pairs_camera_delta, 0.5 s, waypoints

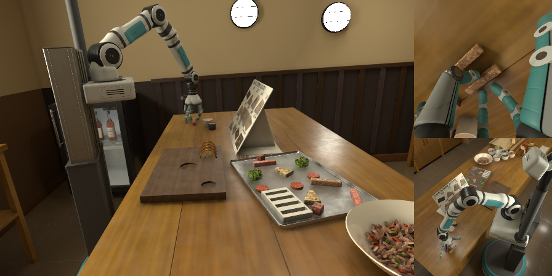R -80 -130 1663, 6 95 30, 99 -3 -11, 31, tips 0 -24 146, 113 -37 129, 14 19 147, -14 19 147, -113 -37 129. Base. Camera 402, -7 -95 -30

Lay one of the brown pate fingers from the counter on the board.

position x=+1 y=+10 z=+3 rotation rx=-0.1 ry=+0.0 rz=+0.0 grip=-16 thumb thumb_x=+0 thumb_y=+9 thumb_z=+0 index index_x=+0 index_y=+0 index_z=+0 middle middle_x=-6 middle_y=-7 middle_z=+0 ring ring_x=+5 ring_y=-7 ring_z=+0 little little_x=+0 little_y=+0 little_z=+0 | base forward=+0 left=+0 turn_left=+0.0
